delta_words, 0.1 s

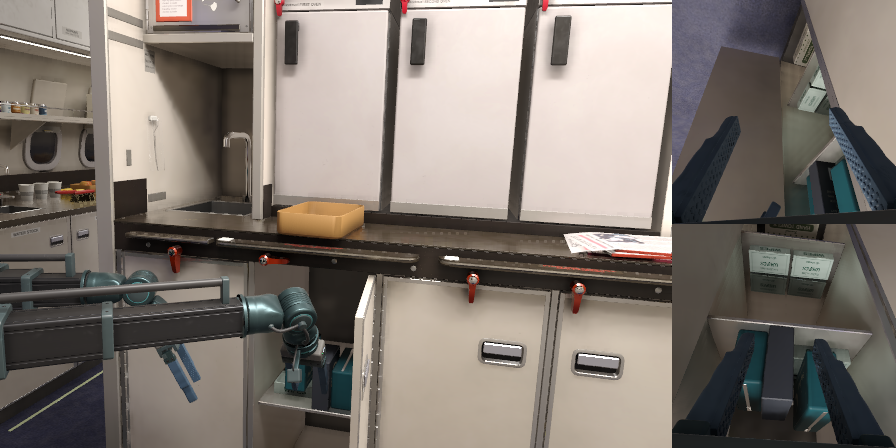R -38 516 1023, 10 86 49, -98 0 21, 52. L -285 526 1026, 42 91 7, -18 0 98, 80. Camera 628, 1 16 99, 100 -4 0

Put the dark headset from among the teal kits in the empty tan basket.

R right 4 away 21 tipaway 0 L right 0
